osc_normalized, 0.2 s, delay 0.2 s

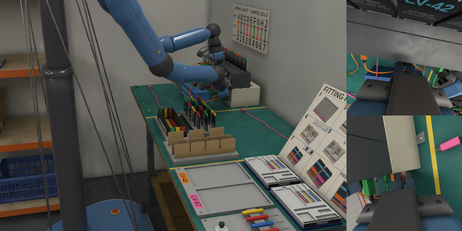R 651 92 44, 47 55 -69, -5 -76 -65, 12. L 660 201 131, 17 -1 -98, -7 -100 0, 12. Base. Camera -121 -1540 622, 28 89 -35, 95 -30 -1

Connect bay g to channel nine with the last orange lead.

[0.000, 0.000, 0.000, 0.000, 0.000, 0.000, 0.43, 0.000, 0.000, 0.000, 0.000, 0.000, 0.000, 0.43, -0.002, 0.000, 0.000]
